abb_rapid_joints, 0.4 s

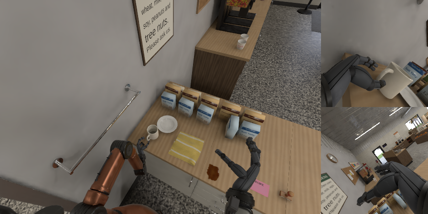R joints -10 -27 -5 125 -29 -11 94, 417 -208 700, 69 72 5, 71 -69 10, 81, tips 13 -10 103, 18 89 104, 3 90 105, -11 90 102. L joints 16 86 -8 96 14 -99 79, 550 282 53, 99 -12 -3, -12 -99 -1, 39, tips 12 -14 104, 20 -66 105, 5 -65 105, -8 -34 55. Torso joints 276. Camera 153 -143 1147, 52 35 -78, 49 -87 -6
T_ROB_R: MoveAbsJ [-9.7,-27.4,-4.8,124.9,-28.9,-11.2,93.8], vmax, fine, tool0;
T_ROB_R: g_MoveTo 80.6;
T_ROB_R: Set_thumb [12.5,-10.3,103.3];
T_ROB_R: Set_index [17.8,89.0,104.3];
T_ROB_R: Set_middle [3.3,89.6,105.3];
T_ROB_R: Set_ring [-10.6,89.9,102.2];
T_ROB_L: MoveAbsJ [16.0,86.0,-8.0,96.4,13.7,-99.0,79.5], vmax, fine, tool0;
T_ROB_L: g_MoveTo 39.1;
T_ROB_L: Set_thumb [12.4,-13.9,104.5];
T_ROB_L: Set_index [19.6,-65.9,105.2];
T_ROB_L: Set_middle [5.1,-65.2,105.4];
T_ROB_L: Set_ring [-8.4,-33.6,55.1];
Set_torso [276.0];

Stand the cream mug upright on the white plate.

T_ROB_L: MoveAbsJ [15.4,86.8,-7.3,89.8,13.7,-93.5,77.5], vmax, fine, tool0;
T_ROB_L: g_MoveTo 33.8;
T_ROB_L: Set_thumb [12.8,-15.6,104.1];
T_ROB_L: Set_index [19.6,-63.0,105.2];
T_ROB_L: Set_middle [5.0,-62.9,105.5];
T_ROB_L: Set_ring [-8.4,-33.6,56.0];
